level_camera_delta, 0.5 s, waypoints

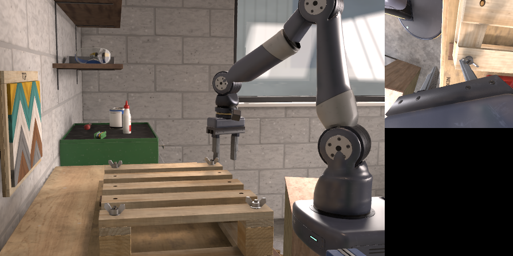R 100 253 1304, -1 100 1, -85 -1 -53, 53. Base. Camera 403, 0 13 99, 100 -1 0

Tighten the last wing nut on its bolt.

R477501469500485500499 B500500500
